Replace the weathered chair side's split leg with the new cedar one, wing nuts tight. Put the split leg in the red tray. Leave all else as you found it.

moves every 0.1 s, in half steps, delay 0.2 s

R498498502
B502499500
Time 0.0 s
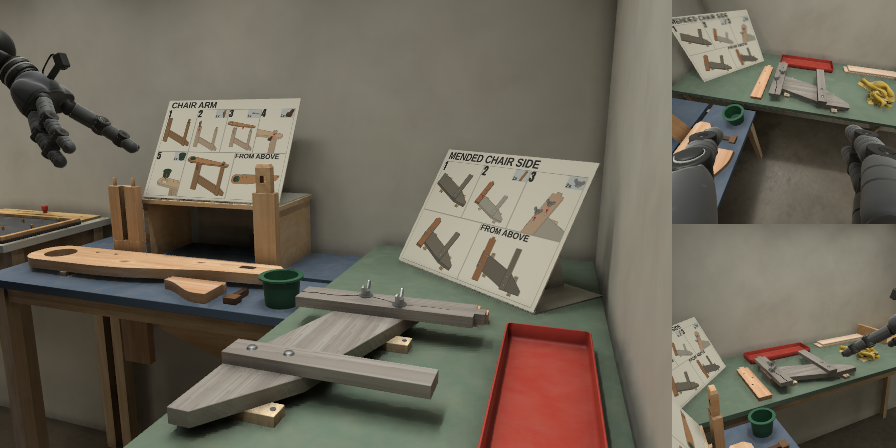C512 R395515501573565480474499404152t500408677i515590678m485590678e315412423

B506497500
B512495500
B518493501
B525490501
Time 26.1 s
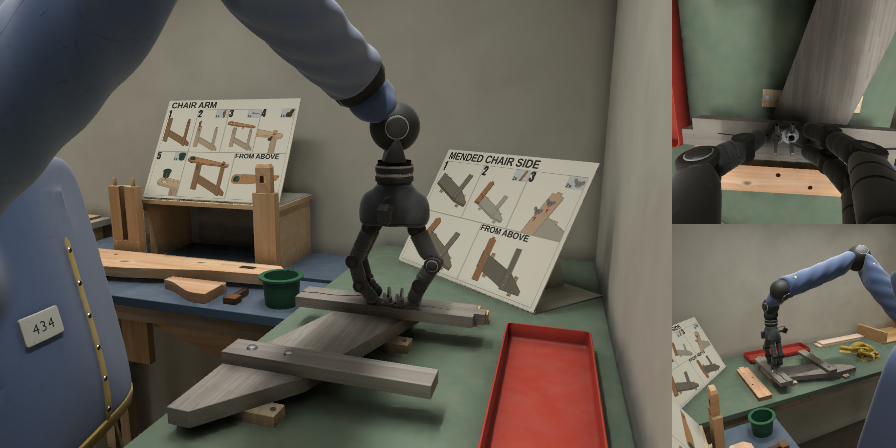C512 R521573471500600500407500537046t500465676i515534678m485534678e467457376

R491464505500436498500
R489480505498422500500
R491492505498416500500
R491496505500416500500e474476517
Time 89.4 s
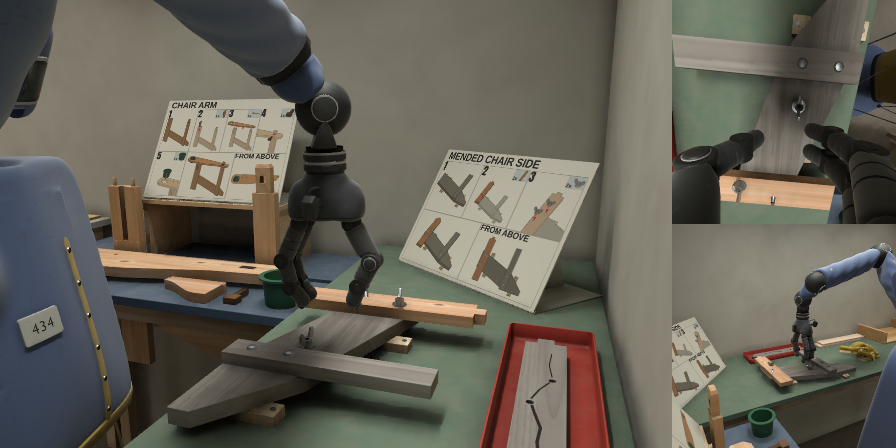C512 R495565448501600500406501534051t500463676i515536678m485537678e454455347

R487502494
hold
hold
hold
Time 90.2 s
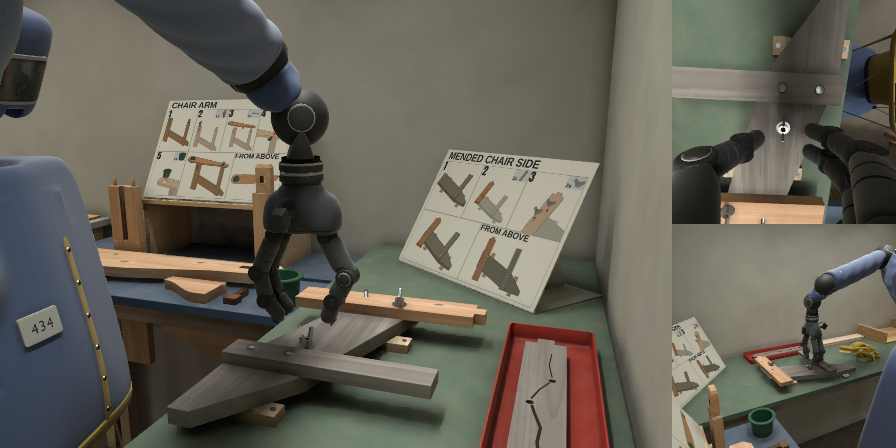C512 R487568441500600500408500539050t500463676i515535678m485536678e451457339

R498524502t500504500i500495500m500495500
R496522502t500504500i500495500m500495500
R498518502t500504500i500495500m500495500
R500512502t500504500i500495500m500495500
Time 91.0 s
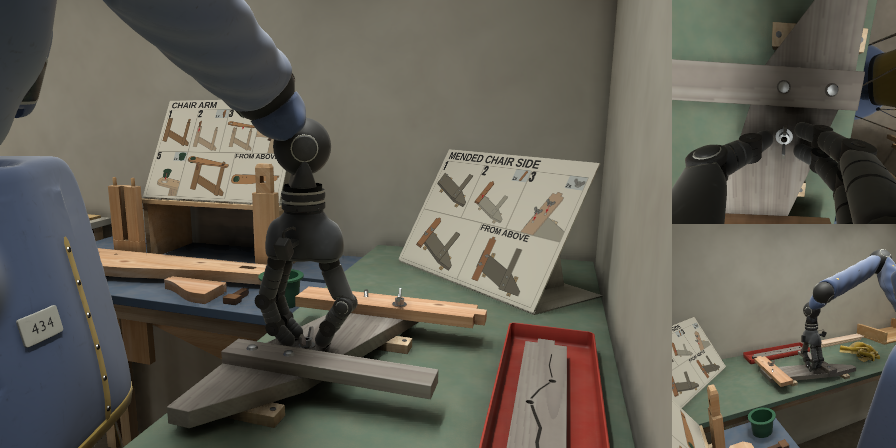C512 R487578441500600500407500538025t500475676i515522678m485523678e456462339

Rt500504500i500495500m500495500
Rt500504500i500495500m500495500
Rt500504500i500495500m500495500
Rt500504500i500495500m500495500
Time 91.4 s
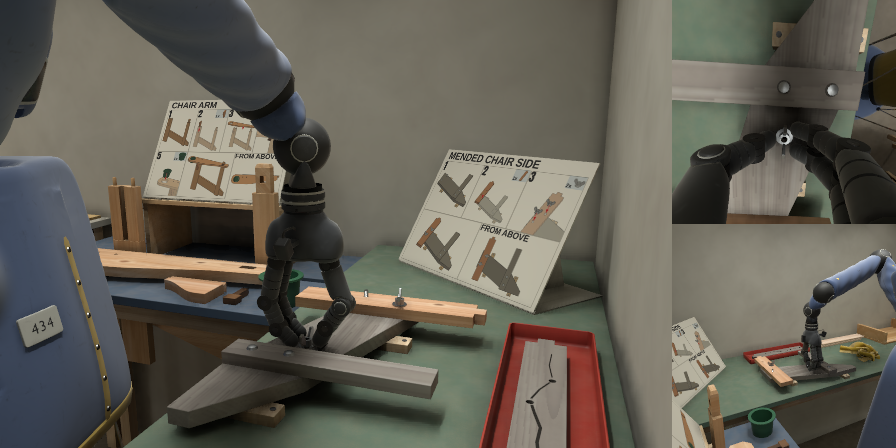C512 R487578441500600500407500538016t500479676i515517678m485518678e456462339

Rt500504500i500495500m500495500
Rt500504500i500495500m500495500
R498502502t500499500i500498500m500495500
Rt500502499i500498499m500498499
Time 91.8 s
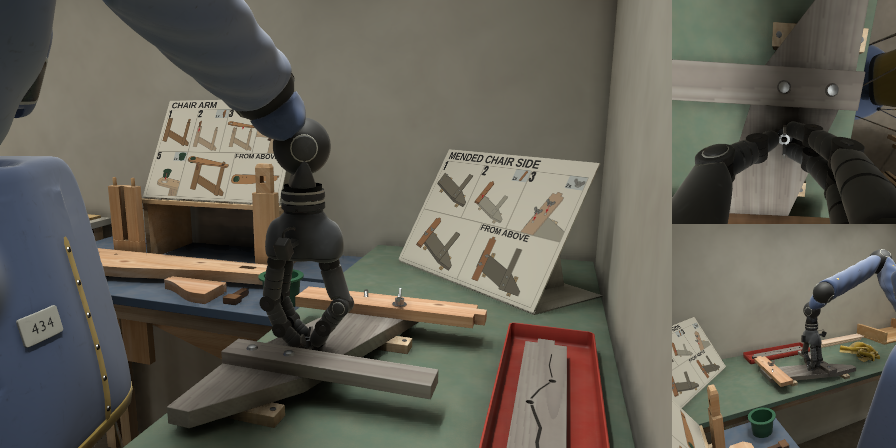C512 R487578441500600500407500538008t500482677i515512678m485513678e456462339

Rt500506498i500497498m500497498
Rt500507497i500497498
hold
Rt500506498i500496499m500496499
R498504502
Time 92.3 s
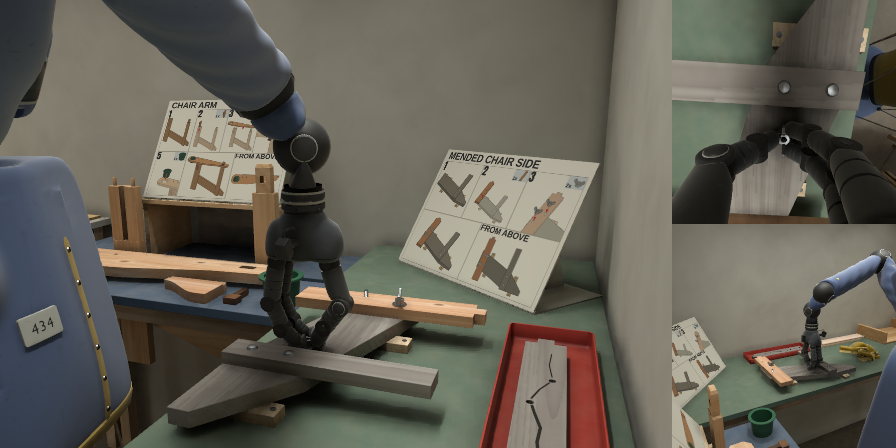C512 R487578441500600500407500538006t500483676i515510678m485511678e456462339

hold
R498502502
R498488502e490490501
R500468504498498500500e481482504
R506444519500488500500m500496498e480474514
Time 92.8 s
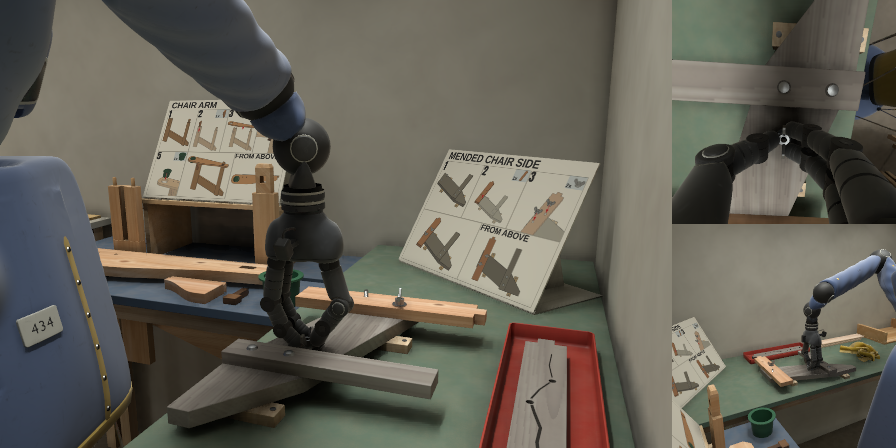C512 R487578441500600500407500538005t500483676i515510678m485511678e456462339

R514438538500474500500
R525460561500456500500
R535488583498442500500
R542500591498434500500e531486592
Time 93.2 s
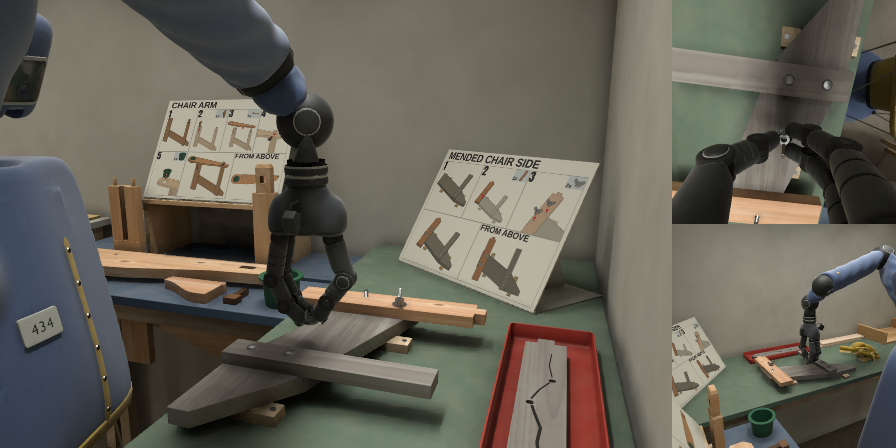C512 R489568444500600500404500528005t500483676i515510678m485511678e452456343

R539502593500432500500e526488592
R538502591502434498500e524490589
R540500591502434498500e520492589
R540500591500434498500e517494593
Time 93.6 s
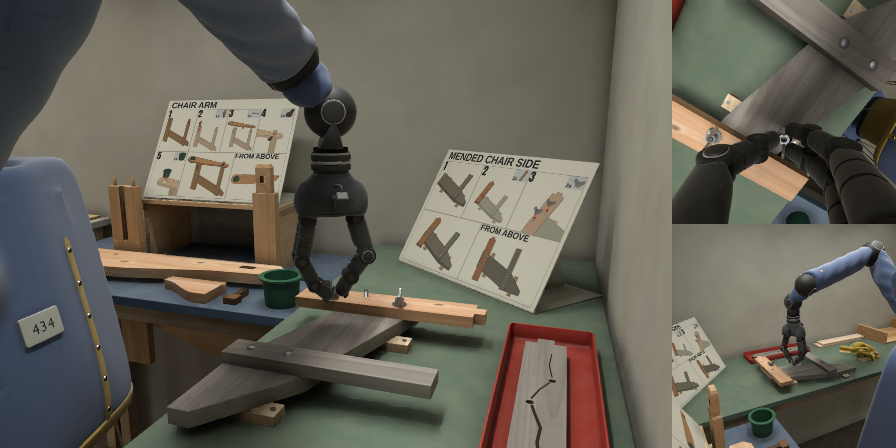C512 R497567464499600499402499480005t500483676i515510678m485511678e458452363

R536502585500438498500e512496588
R522500553502462498500e506498549
hold
R500496498
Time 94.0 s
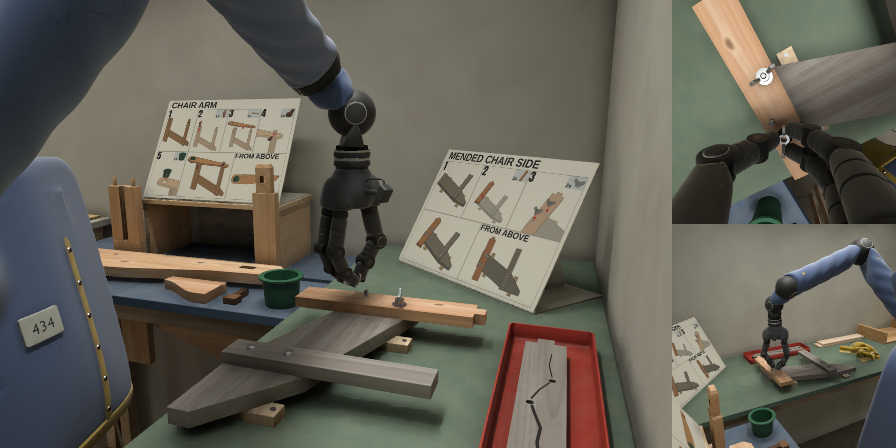C512 R506568483499600499423498436005t500483676i515510678m485511678e461450385

hold
R498498502500500498500
hold
R504498496502500496500
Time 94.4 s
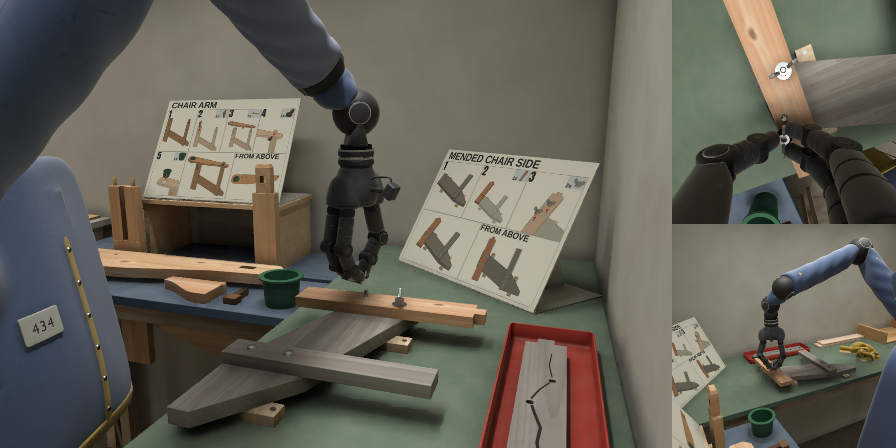C512 R507568485499600500427499432005t500483676i515510678m485511678e461450386

R514500486505500493500
R516500480507500493500
R512500483507500495500
R507502491502500496500
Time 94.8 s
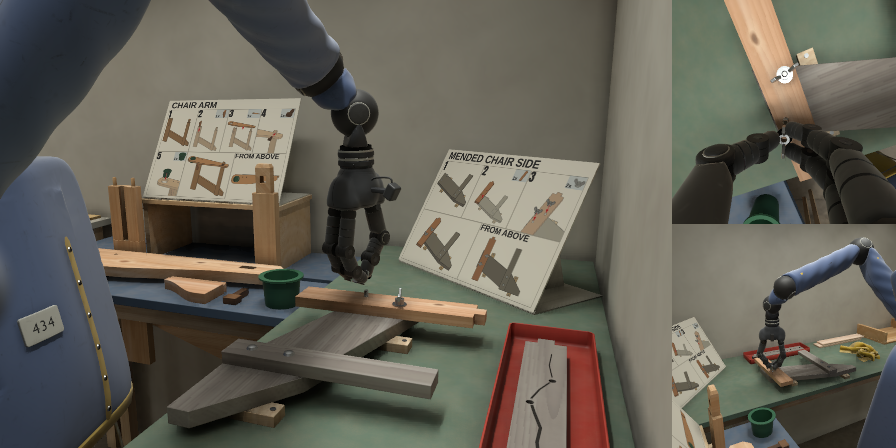C512 R508568484503600502427503432005t500483676i515510678m485511678e461450383

R502506500
R498508504
R498508502
R498506500
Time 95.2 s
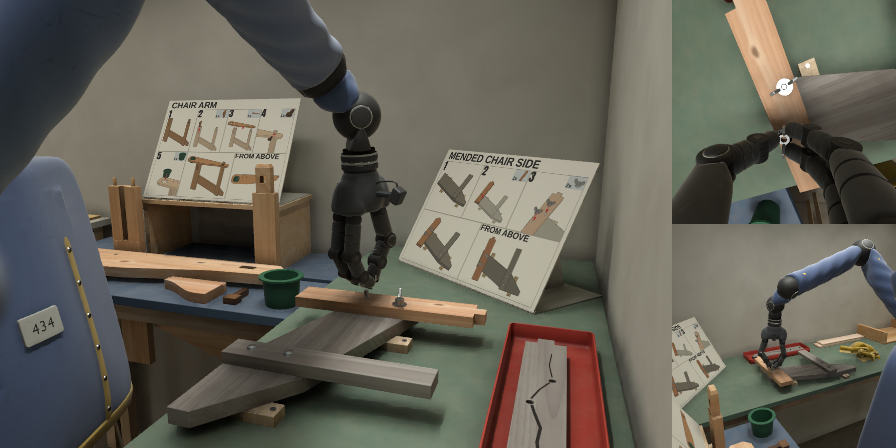C512 R511568481505600505427507432005t500483676i515510678m485511678e462451379

R498506502
R498506504
R498506504
R498502502500522500500
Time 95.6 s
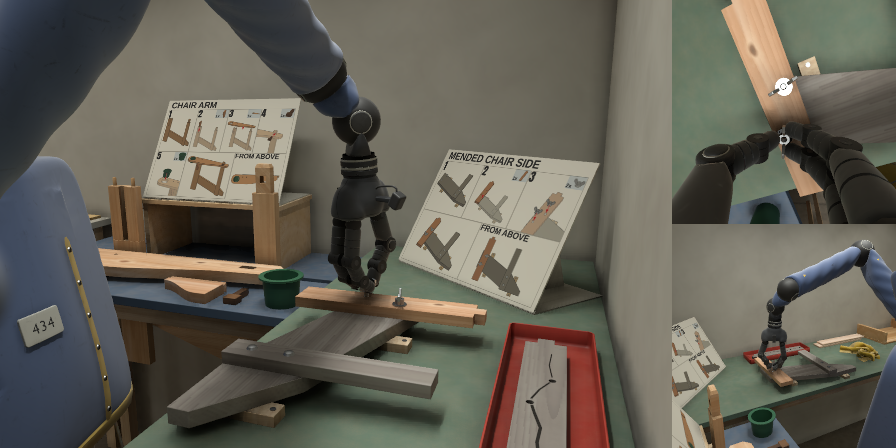C512 R511571481505600504427507432005t500483676i515510678m485511678e463452378

R498500502500558500500
R498500504500582500500e517516508
R497498506500590498500
R498496504500570498500
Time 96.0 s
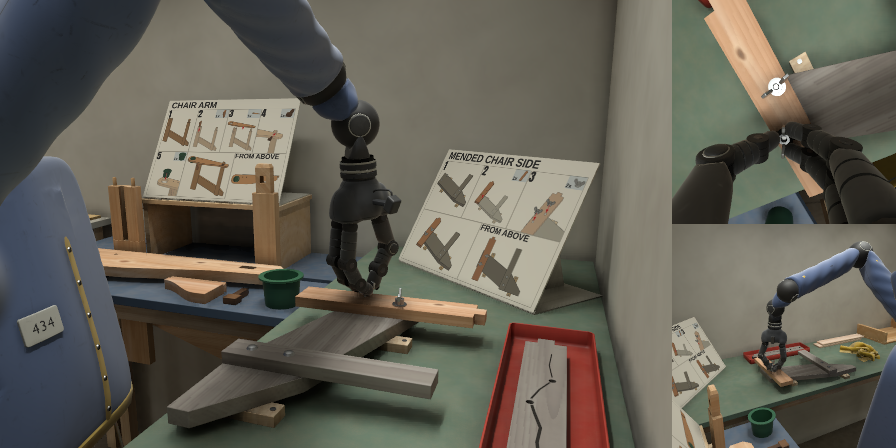C512 R510572481506600504419507442005t500483676i515510678m485511678e465454378

R498498504500532500500
hold
Rt500505498
R498498504500500500500
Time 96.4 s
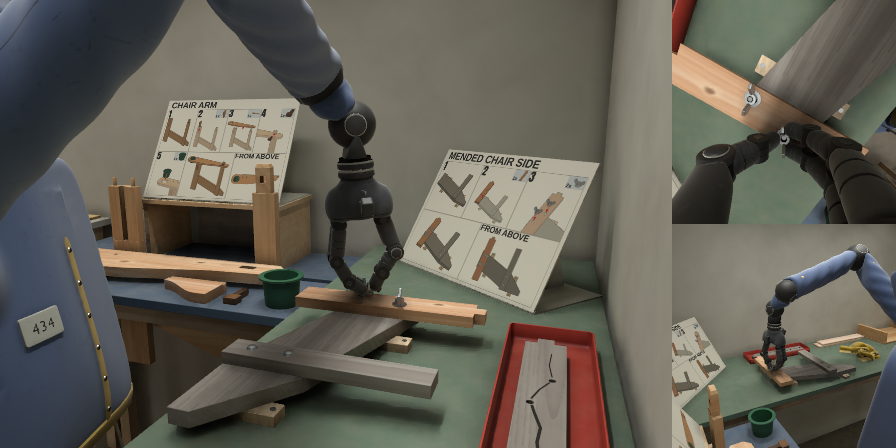C512 R510572481507600500400507494005t500483676i515510678m485512678e467457380

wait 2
Rt500503499i500498499m500498499
Rt500501500i500501500m500500501
Rt500499500i500502500m500502500
Rt500497500i500503500m500503500
Rt500496499i500504500m500504499
Rt500492500i500513500m500509500
Rt500489500i500518500m500513500
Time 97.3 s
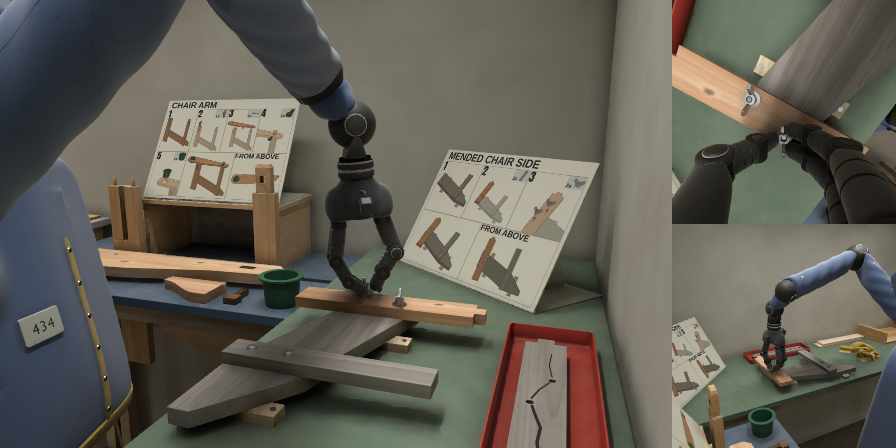C512 R510572481507600500400507495008t500481677i515511678m485514678e467457380

Rt500493500i500514500
Ri500507500
Rt500499500m500503500
R498494502500500504500
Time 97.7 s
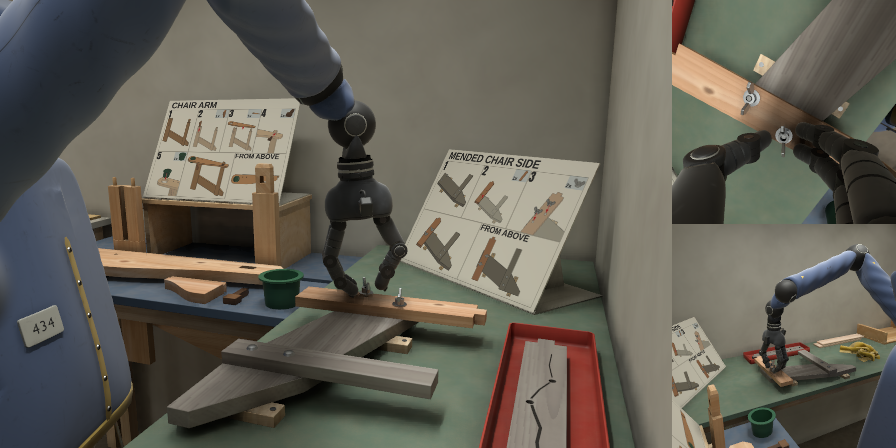C512 R510572481507600500400507495032t500471676i515526678m485525678e467457380

R496490502499500512500
R487490488498498514500
R474494465499492508500e490496463
R460496463500488502500e483492456
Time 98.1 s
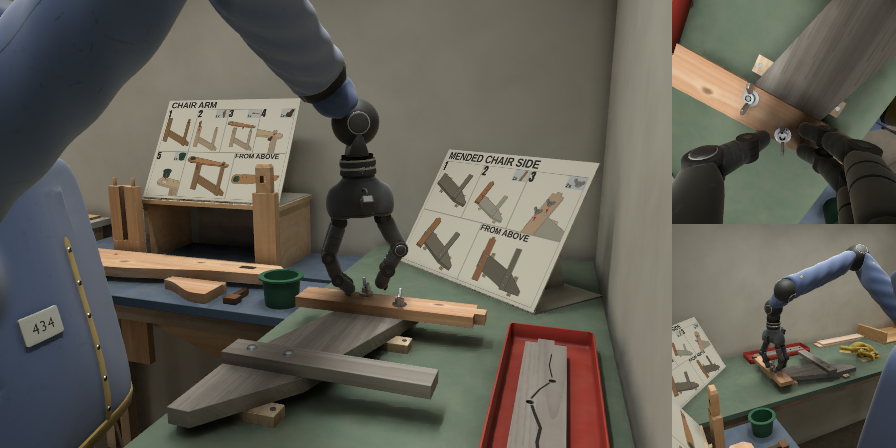C512 R510571481505600500400505495035t500471676i515528678m485528678e468457381

R445496486500488500500e487492472
R451500520500488500500e496496504
R470500547500488500500t500504500
R500500554500488502500
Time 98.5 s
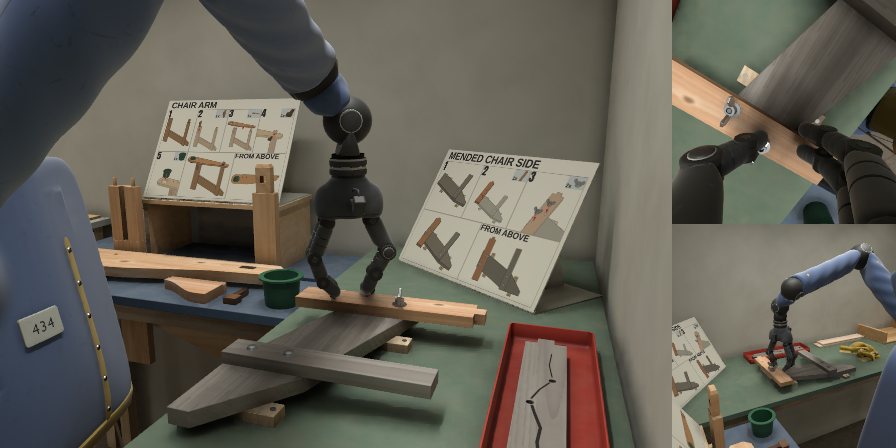C512 R502570475500600500401500487038t500468677i515528678m485528678e465455373

R531498544500488502500
R550500516500488500500
R552500484500488500500
R533500458500488500500t500496500
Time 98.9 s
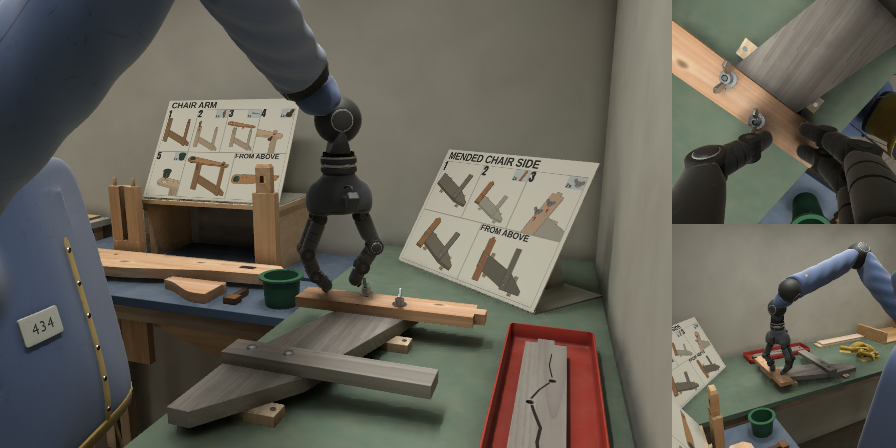C512 R501570484500600500402500479031t500474676i515528678m485528678e466455382

R503500444500488498500e485494454
R474498451500488498500t500497500
R449496474500488500500
R447498508498490500500t500502500
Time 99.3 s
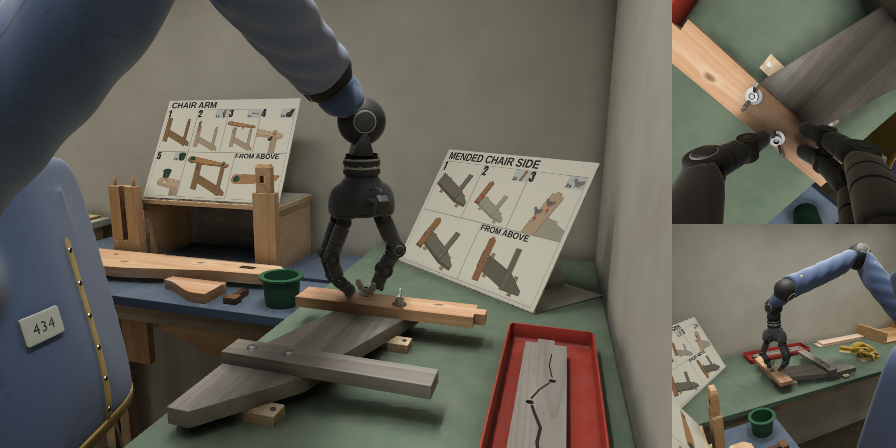C512 R509571479499600500405499470035t500471677i515528678m485528678e465455377

R461500540498490500500
R488498553500488500500t500505499
R522498551500486502500
R545500527500488502500e509502539
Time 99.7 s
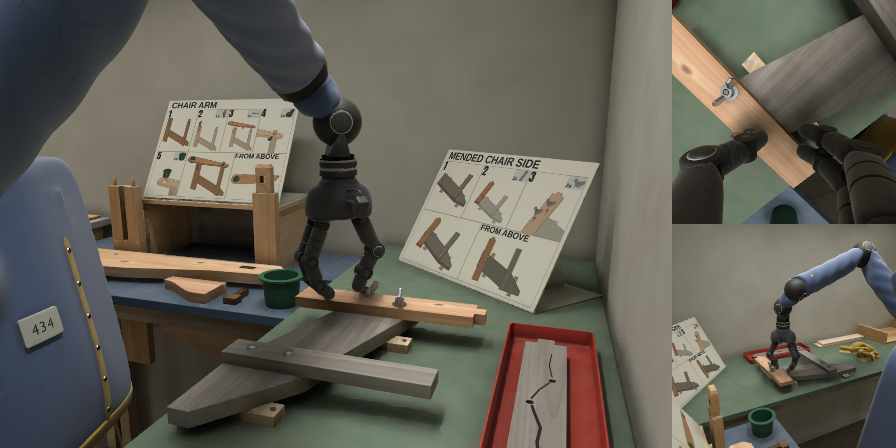C512 R499571476500600500408500462037t500469677i515528678m485528678e463453375

R555502496500488500500
R542498467500488498500t500496501
R516498446500488498500
R486498446500488500500t500497501
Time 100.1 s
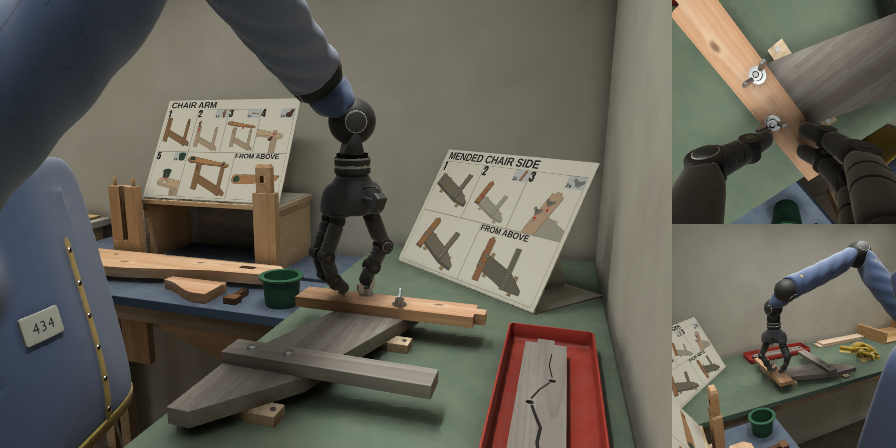C512 R507571482499600499412499453031t500474675i515528678m485528678e464453383

R458498465500488500500
R446498496500488500500
R452498529498488500500t500504500e494490515
R478498550498488500500e503492543
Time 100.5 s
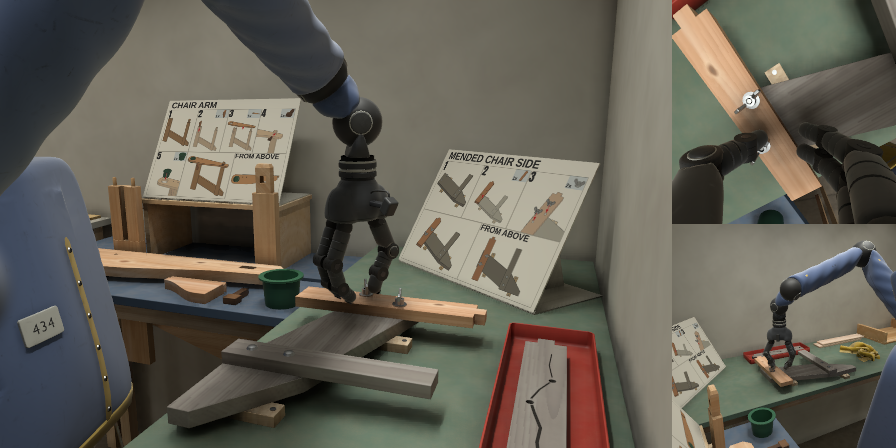C512 R505571472500600500417500445039t500467677i515528678m485528678e462453373

R509500557500488500500t500503499e512500552
R540500539500488502500
R556500507500488500500t500498500
R549498476500488500500t500496501
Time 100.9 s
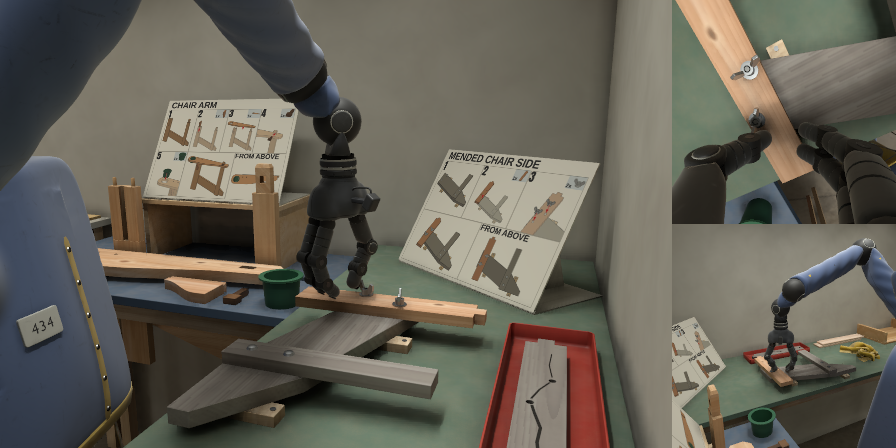C512 R500571479500600500421500438033t500473677i515528678m485528678e461451380

R528498451500488500500t500496501
R496498447500488498500
R465498458500490498500
R449498486500490500500
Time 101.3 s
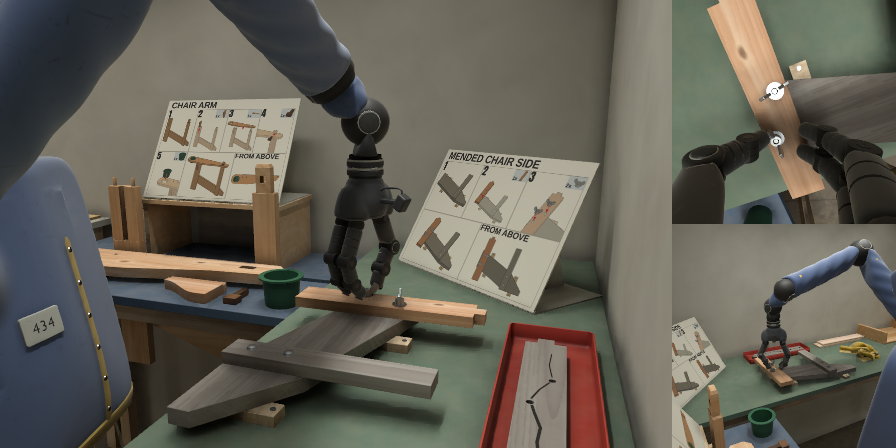C512 R510571476499600500428499430036t500469677i515528678m485528678e462451380

R450498518500488500500t500504499
R469500543498488500500t500504499e500492534
R497500556498488500500e508496555
R529500548500488502500e514504550
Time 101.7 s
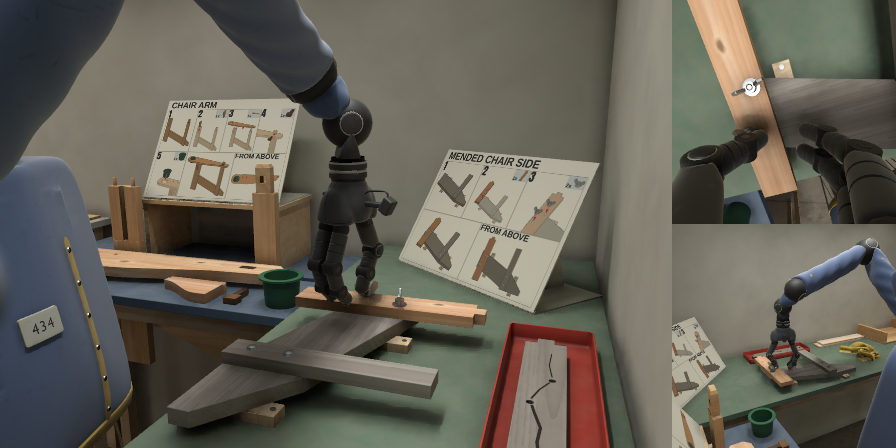C512 R502571472500600500434501425036t500469677i515528678m485528678e459450373

R552500522500486502500e514510534
R554500488500488500500t500497501e509508505
R533500460500490500500t500496501e499502476
R511500473500492498500
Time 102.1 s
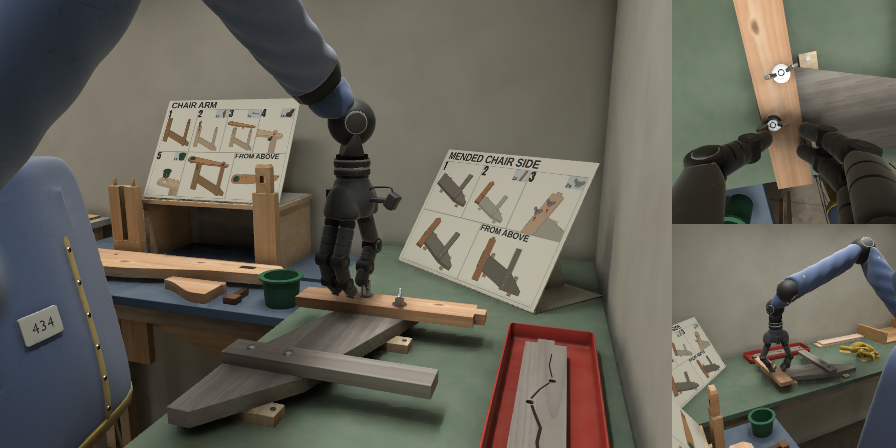C512 R507571480500600499442499418032t500474676i515528678m485528678e461450383

R495506524500496498500
R490508547
R495506530t500501500
hold
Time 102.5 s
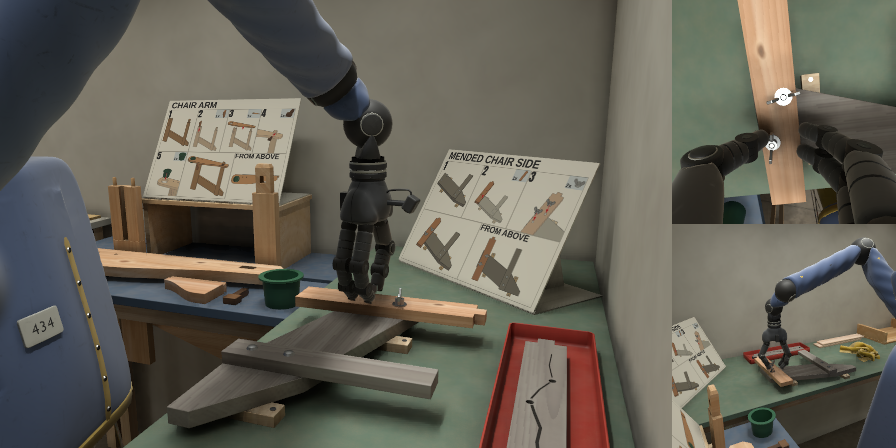C512 R511572478500600500447500415037t500469677i515528678m485528678e461450383

Rt500501500
hold
R498496504500498500500t500505500i500496500m500495500
R500496504500496500500t500505500
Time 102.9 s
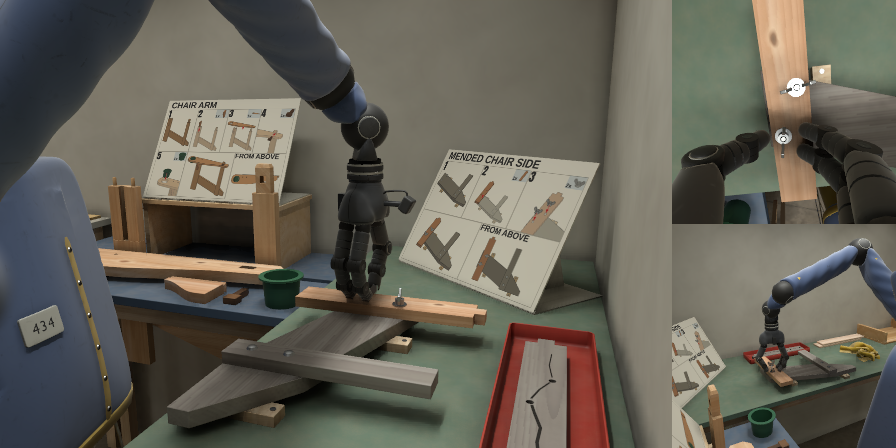C512 R511573481500600500447500415036t500470677i515528678m485528678e462451385

Rt500505500i500496500m500495500
Rt500505500i500496500m500495500
Rt500505500i500496500m500495500
Rt500505500i500496500m500495500
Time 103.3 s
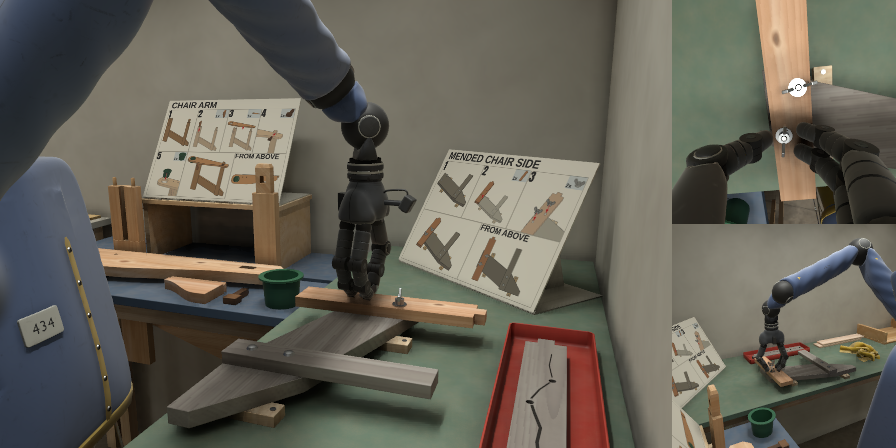C512 R511573481500600500448500414027t500475677i515525678m485524678e462451385

R498500502t500505500i500496500m500495500
Rt500505500i500496500m500495500
Rt500505500i500496500m500495500
Rt500500499i500496500m500495500
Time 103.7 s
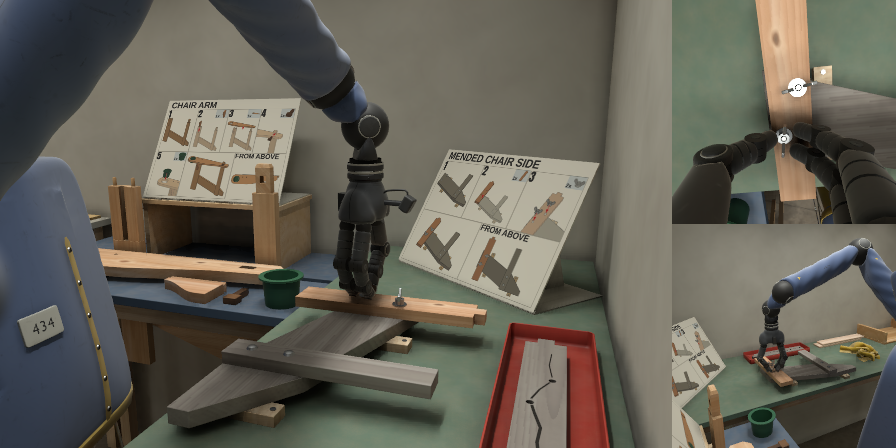C512 R511573481500600500448500414015t500481677i515520678m485518678e462451385

Rt500499499i500496500m500495500
Ri500496500m500495500
Ri500496500m500495500
R500498502i500496500m500500499
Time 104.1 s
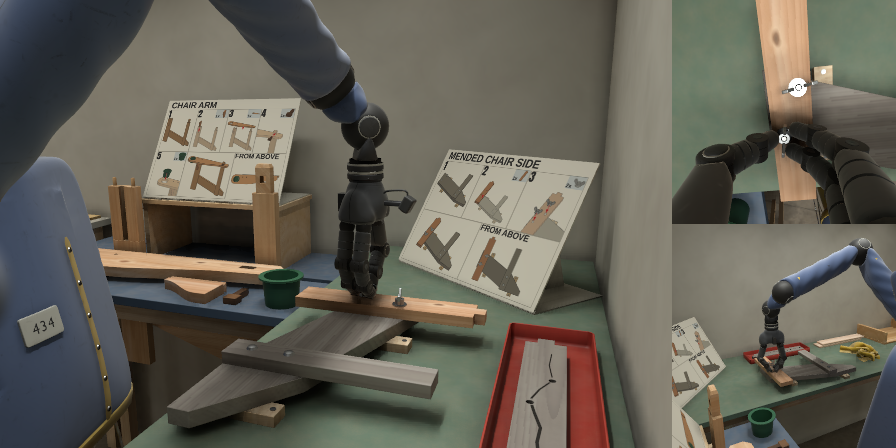C512 R511573481500600500448500414010t500482677i515516678m485513678e462451385

R500498502500518500500i500496500m500500499
R500498502500552500500i500495500
R500498502500576500500t500503499i500498499m500496499e521522490
R500500502500584500500t500513495i500492496m500488495
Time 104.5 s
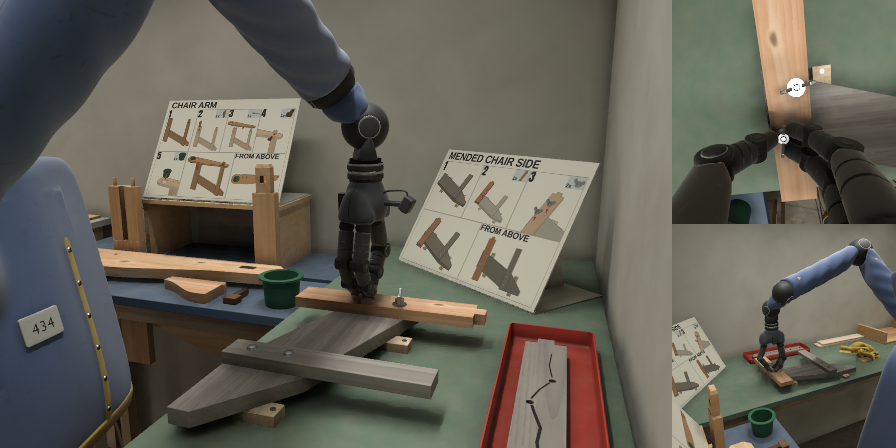C512 R511573481500600500444500417007t500481676i515511678m485512678e462451385

R498500504500584500500t500521491i500487493m500480492
R498498504500584500500t500522489i500485492m500478490
R500500504498582500500i500484492m500478490e521524496
R500500504498582500500t500516492m500477489
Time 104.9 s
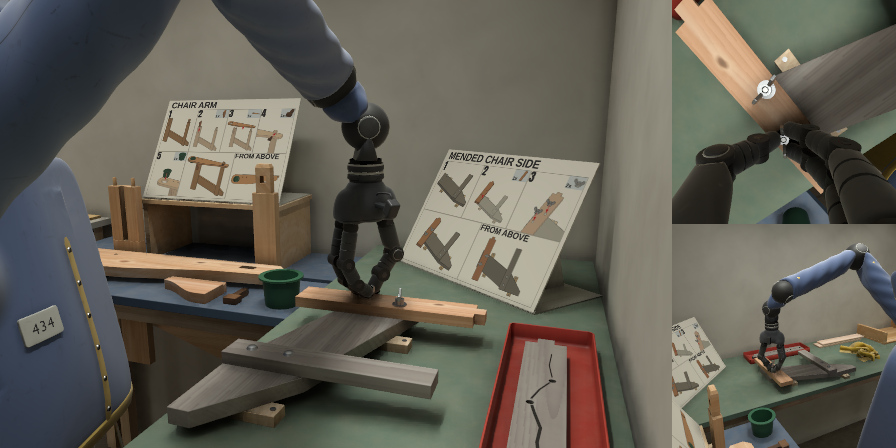C512 R511573481500600500410500457003t500484675i515507677m485512678e467457381

R500502504500582500500t500513494i500485493m500478490
R502502504500578500500e523524493
R502502502500574502500e514516498
R502502502500574502500e498498504
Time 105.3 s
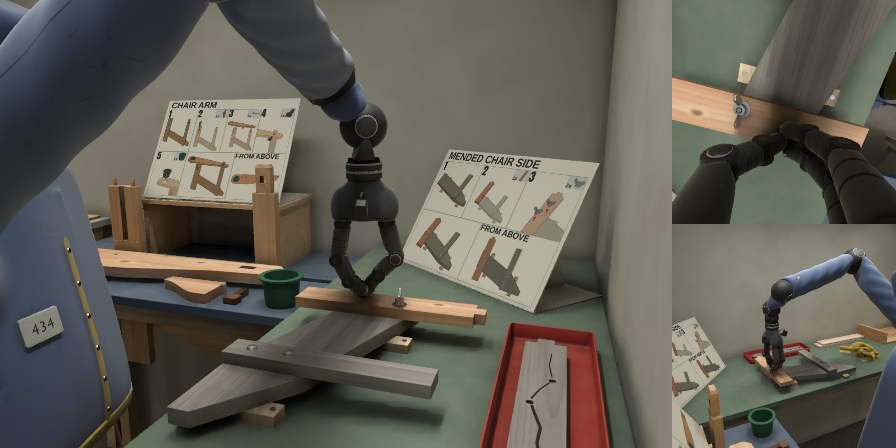C512 R510573481501600500403501526000t500492672i515506676m485512679e472462379

R502502502500572500500e498498502
R502502502500574500500
R502502500502558500500i500489494m500476488
R502504498500528500500
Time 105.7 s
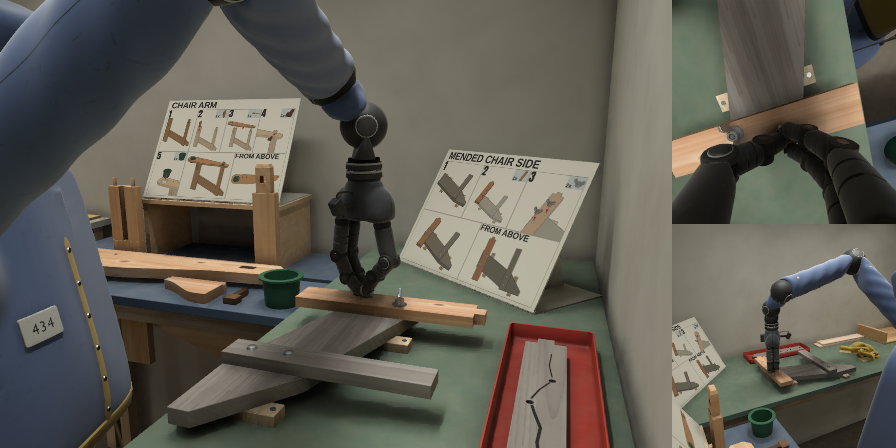C512 R510572481500600499432501573000t500492672i515504676m485513679e472462380

Ri500491495m500473487
hold
hold
R502502500500480502500t500507497i500496498m500486494e496496502
